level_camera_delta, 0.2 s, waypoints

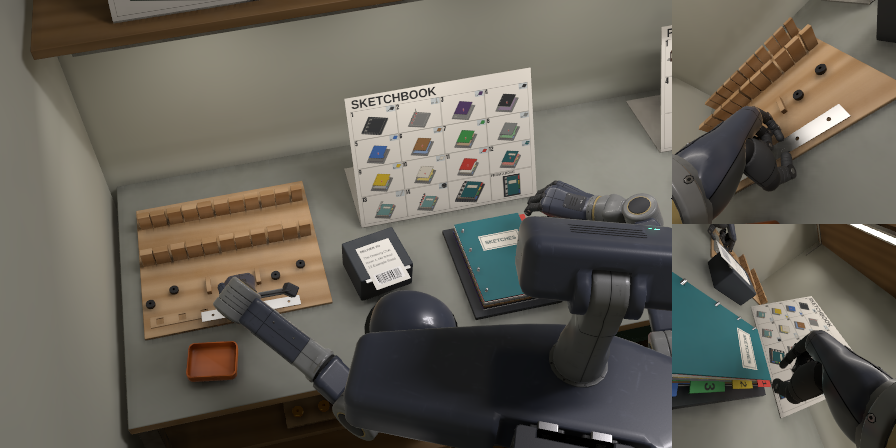R 376 1325 1095, -31 83 46, -86 -45 24, 9, tips 15 30 124, 15 64 126, 6 44 74, -10 40 66, -21 39 60. L -237 1417 931, 0 100 0, 20 0 -98, 9, tips 18 -30 106, 18 -63 107, 6 -45 64, -10 -42 58, -21 -41 52. Base. Camera 1422, -3 77 63, 100 4 0

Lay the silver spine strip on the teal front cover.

R500500500t500500500i500500500m500500500r500500500l500500500 L499491500500500500496t500499499i500504499m500500500r500500500l500500500 B500500500
